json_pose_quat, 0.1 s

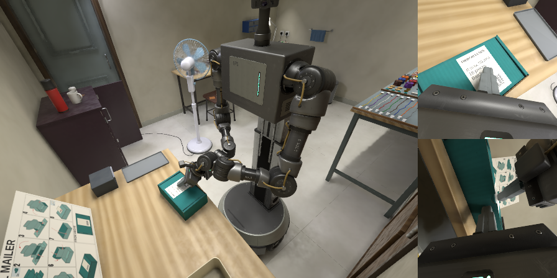R 449 -34 842, 98 15 -10, 10 2 99, 0. L 520 -20 879, 58 -41 -70, -59 -81 -1, 0. Base. Camera 690 583 1584, -41 -69 -60, -83 56 -8
{"right": {"position": [0.449, -0.034, 0.842], "rotation": [0.437, 0.483, 0.564, 0.509], "gripper": 0.000}, "left": {"position": [0.520, -0.020, 0.879], "rotation": [0.116, 0.877, -0.285, 0.368], "gripper": 0.000}, "base": [0.000, 0.000, 0.000]}

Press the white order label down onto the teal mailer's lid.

{"right": {"position": [0.450, -0.033, 0.842], "rotation": [0.436, 0.483, 0.564, 0.508]}, "left": {"position": [0.500, -0.024, 0.875], "rotation": [0.117, 0.879, -0.286, 0.364]}}
